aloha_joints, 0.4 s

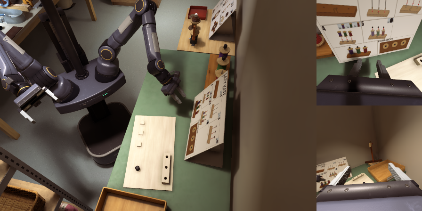R joints 2 -22 -6 135 115 25 42, 432 -219 400, 94 32 -7, 32 -94 -9, 110. L joints 48 29 46 108 81 -42 84, 548 380 153, 59 30 -75, 46 -89 0, 42. Torso joints 495. Camera 1125 -69 1089, -52 28 -81, 54 84 -6
[0.836, 0.505, 0.797, 1.894, 1.416, -0.725, 1.462, 0.38, 0.030, -0.379, -0.098, 2.354, 2.011, 0.438, 0.728, 1.00, 0.495]

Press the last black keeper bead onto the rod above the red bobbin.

[0.625, 0.657, 0.796, 1.883, 1.307, -0.838, 1.559, 0.38, 0.030, -0.379, -0.098, 2.354, 2.011, 0.439, 0.728, 1.00, 0.495]
